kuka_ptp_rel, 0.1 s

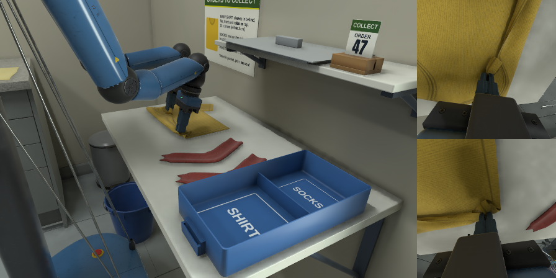R joints -27 17 79 8 -110 29, 423 -6 849, -29 0 -96, 0 -100 0, 4. L joints -1 14 83 0 -112 -89, 465 213 848, -26 1 -97, -97 0 26, 4. Torso joints 741. Base. Camera 73 -860 1257, 43 79 -44, 88 -47 1

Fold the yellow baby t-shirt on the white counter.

R: PTP_REL {A1 -0.17, A2 -0.43, A3 0.70, A4 0.05, A5 -0.23, A6 0.22}
L: PTP_REL {A1 0.09, A2 -0.22, A3 0.43, A4 0.06, A5 0.03, A6 -0.34}
L: GRIP(2.8)
